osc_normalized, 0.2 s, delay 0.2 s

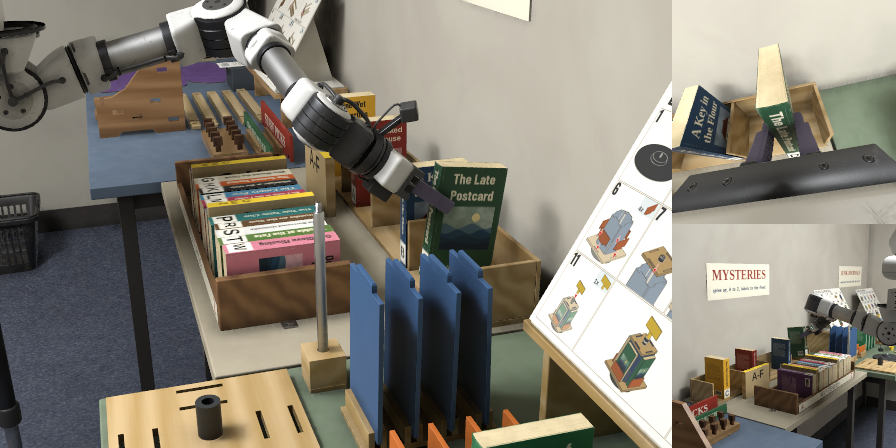R 839 -360 172, 79 -1 -61, -1 -100 0, 28. Base. Camera 355 -1510 630, 25 89 -37, 96 -28 -2

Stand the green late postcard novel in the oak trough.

[-0.106, -0.001, 0.155, 0.001, 0.228, 0.000, 0.70, 0.000, 0.000, 0.000]
